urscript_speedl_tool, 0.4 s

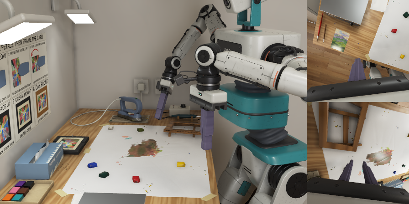R 19 533 1852, -27 91 -30, -15 -35 -93, 37. L 149 409 1124, 0 100 0, -38 0 92, 0. Base. Camera 617, 0 24 97, 100 1 0

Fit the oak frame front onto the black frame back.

speedl(in_tool([0.181, -0.170, -0.110, -0.11, 0.29, 0.13]), a=5) # right
rq_move(175) # right
speedl(in_tool([0.000, 0.000, 0.000, 0.00, 0.00, 0.00]), a=5) # left
rq_move(255) # left
set_base([0.000, 0.000, 0.000])
